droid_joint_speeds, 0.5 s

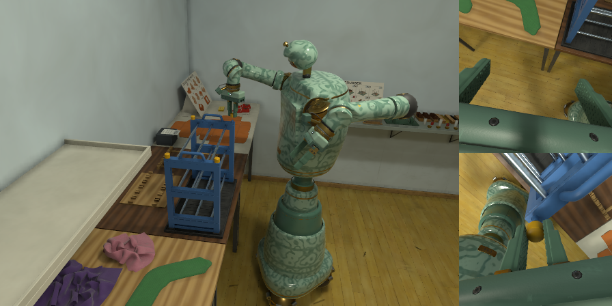R joints 108 20 -83 105 -116 121 1, 388 -39 400, -1 0 -100, 70 -72 0, 21. L joints 72 145 -61 129 139 -60 -12, 243 527 442, 63 0 -78, -18 -97 -15, 110. Torso joints 387. Base. Camera 610 1546 1004, -12 -88 -46, -99 12 2

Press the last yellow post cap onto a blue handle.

[-0.09, 0.02, -0.04, 0.07, -0.06, -0.08, 0.08, 1.00, 0.00, 0.00, 0.00, 0.00, 0.00, 0.00, 0.00, 0.00, 0.000, 0.000, 0.000, 0.000]
